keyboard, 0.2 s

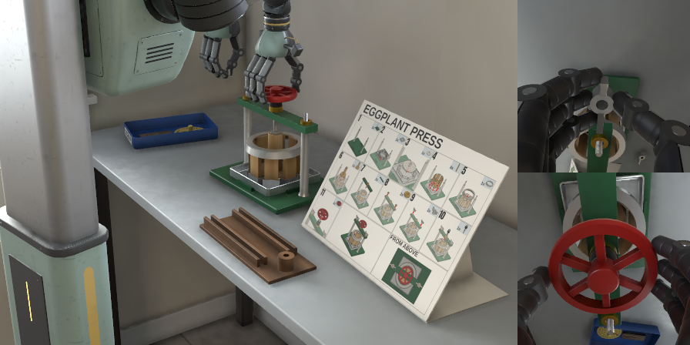R 39 542 1745, 0 100 1, -81 1 -58, 96, tips 0 -58 145, 23 50 146, 0 56 146, -23 51 147. L -88 540 1918, 1 100 0, 81 -1 59, 16, tips 0 16 145, 23 -10 145, 0 -17 146, -23 -10 144. Base. Camera 780, 0 39 92, 100 0 0

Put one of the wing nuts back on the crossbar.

R> thumb 0 -1 0 index 0 1 0 middle 0 1 0 ring 0 1 0 L> x15
